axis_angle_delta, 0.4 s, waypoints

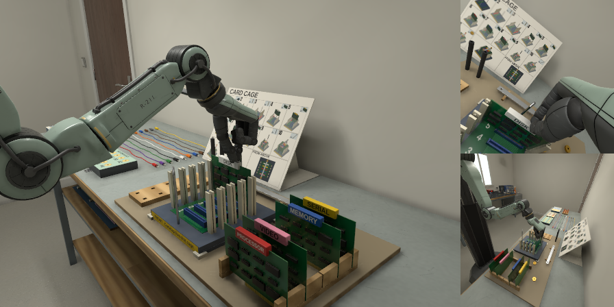R 649 103 176, 1 0 -100, 99 13 2, 0, tips 18 51 148, 22 64 151, 8 53 82, -14 49 73. Base. Camera 236 -585 447, 48 82 -32, 86 -51 -4

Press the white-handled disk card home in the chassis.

position: -0.2 0.1 -1.2; rotation: -0.38 0.92 0.01 0.9; thumb: 0.2 1.0 -0.4; index: 0.2 -1.2 -0.4; middle: 0.0 0.0 -0.6; ring: 0.0 0.1 -0.3
base: 0.0 0.0 0.0
